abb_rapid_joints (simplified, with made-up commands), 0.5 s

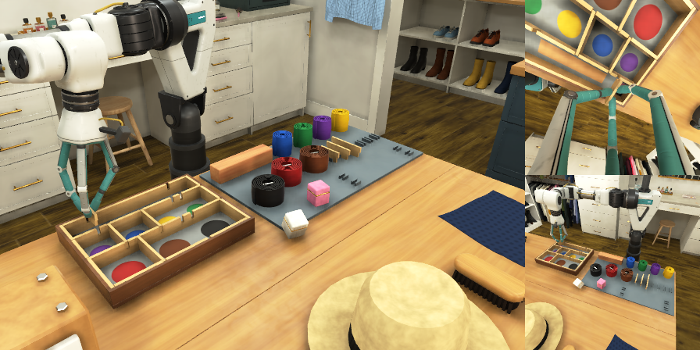R joints 97 109 -84 109 -95 103 -77, 273 -584 73, -6 -11 -99, -26 -96 13, 9, tips 0 -6 199, 12 7 200, -12 7 200. Torso joints 330. Base. Camera 937 -999 543, -47 73 -49, 84 54 -1
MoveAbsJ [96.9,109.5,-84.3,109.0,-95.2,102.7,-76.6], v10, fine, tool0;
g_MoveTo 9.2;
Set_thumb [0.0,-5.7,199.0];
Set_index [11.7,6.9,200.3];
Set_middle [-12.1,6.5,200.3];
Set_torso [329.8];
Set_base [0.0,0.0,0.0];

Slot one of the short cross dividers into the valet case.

MoveAbsJ [95.3,107.3,-85.5,106.0,-94.2,103.3,-77.4], v30, fine, tool0;
g_MoveTo 0.0;
Set_thumb [0.0,7.6,193.1];
Set_index [5.2,-5.3,196.5];
Set_middle [-5.3,-6.2,196.3];
Set_base [0.1,0.1,0.0];
